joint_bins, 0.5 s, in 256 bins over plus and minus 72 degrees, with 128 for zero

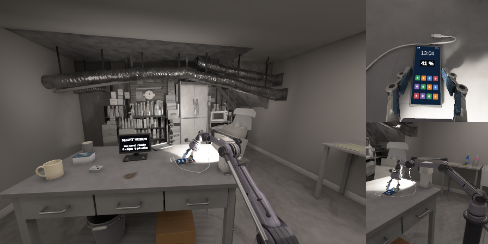R joints 43 57 93 35 94 -96, 553 -338 18, 34 46 -82, 80 -59 0, 72. Camera 54 404 465, 57 -80 -17, -82 -58 0

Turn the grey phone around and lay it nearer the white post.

128 124 123 128 127 129 148
